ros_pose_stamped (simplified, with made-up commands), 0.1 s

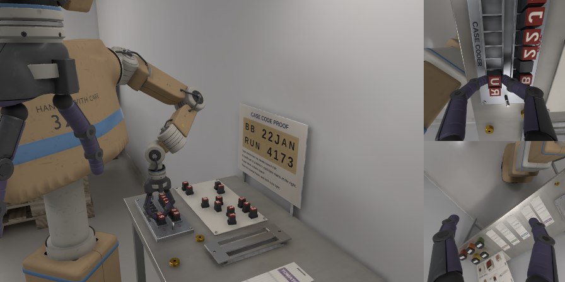R 338 -372 481, 0 0 -100, 0 100 0, 126, tips 0 -74 146, 0 74 147. L 131 285 42, 0 1 -100, 73 68 1, 19, tips 0 19 146, 0 -17 147. Base. Camera 580 -618 630, -26 92 -30, 96 28 0
right_pose: {position: {x: 0.3383, y: -0.3721, z: 0.4806}, orientation: {x: 0.000, y: -1.000, z: 0.000, w: 0.001}}
right_gripper: {position: 0.1261}
right_thumb: {thumb_x: 0.0000, thumb_y: -0.0744, thumb_z: 0.1461}
right_index: {index_x: 0.0000, index_y: 0.0737, index_z: 0.1467}
left_pose: {position: {x: 0.1309, y: 0.2850, z: 0.0423}, orientation: {x: -0.398, y: -0.917, z: -0.004, w: 0.001}}
left_gripper: {position: 0.0191}
left_thumb: {thumb_x: 0.0000, thumb_y: 0.0188, thumb_z: 0.1457}
left_index: {index_x: 0.0000, index_y: -0.0168, index_z: 0.1466}
base: {forward: 0.0000, left: 0.0000, turn_left: 0.000}

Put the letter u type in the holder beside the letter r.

right_pose: {position: {x: 0.3384, y: -0.3723, z: 0.4805}, orientation: {x: 0.000, y: -1.000, z: 0.000, w: 0.002}}
right_index: {index_x: 0.0000, index_y: 0.0736, index_z: 0.1468}
left_gripper: {position: 0.0259}
left_thumb: {thumb_x: 0.0000, thumb_y: 0.0222, thumb_z: 0.1456}
left_index: {index_x: 0.0000, index_y: -0.0209, index_z: 0.1466}
base: {forward: 0.0001, left: 0.0000, turn_left: 0.000}
